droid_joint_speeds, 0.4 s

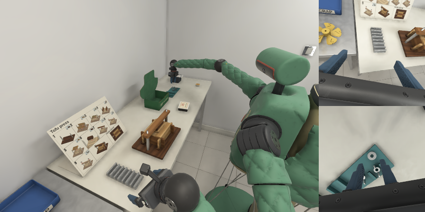R joints 101 47 -115 50 -73 81 21, 963 -647 83, 1 0 -100, -34 -94 0, 37. L joints -41 47 81 139 -87 84 3, 376 611 233, 73 -16 -66, -15 -99 8, 110. Torso joints 546. Base. Camera 139 871 753, 48 -72 -50, -83 -55 0

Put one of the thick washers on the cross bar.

[-0.16, -0.02, 0.02, -0.06, 0.01, -0.11, -0.01, 0.66, 0.00, 0.00, 0.00, 0.00, 0.00, 0.00, 0.00, 0.00, 0.000, 0.000, 0.000, 0.000]
